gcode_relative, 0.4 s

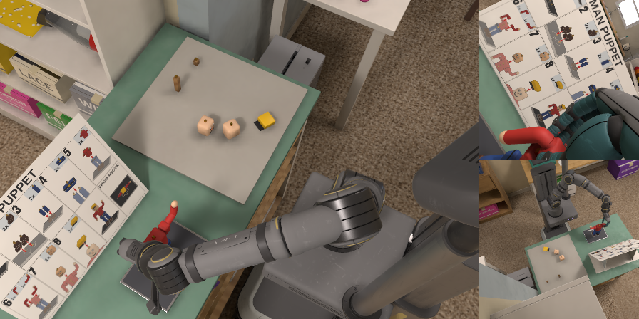R 407 311 197, 3 -26 -97, 100 5 2, 17, tips 13 23 105, 18 53 106, 4 54 106. Base. Camera 124 475 1198, 18 -41 -89, -88 -47 3

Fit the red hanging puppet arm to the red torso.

G91 G1 X0.6 Y0.5 Z-9.2 A0.0 B0.0 C0.0 S2.5
M100 (thumb) 0.0 -1.1 0.0
